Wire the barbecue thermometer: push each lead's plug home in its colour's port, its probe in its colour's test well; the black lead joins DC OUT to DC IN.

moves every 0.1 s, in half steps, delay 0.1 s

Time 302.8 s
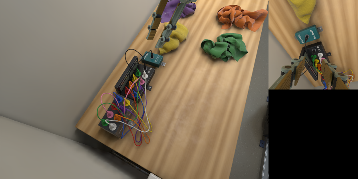C560 R509604368456586474553502415051e639466366

R503486501
hold
R500500500
hold
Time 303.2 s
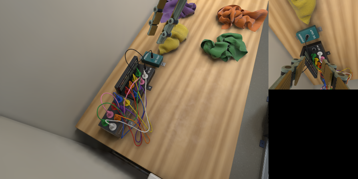C560 R510601369457586474553501415051e641463367

hold
hold
hold
hold
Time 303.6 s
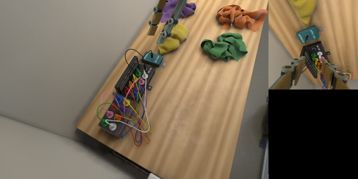C560 R510601369457586474553501415051e641463367

hold
hold
hold
hold
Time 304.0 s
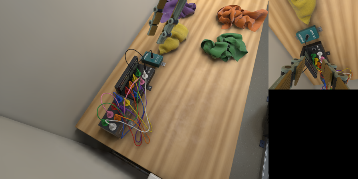C560 R510601369457586474553501415051e641463367

done
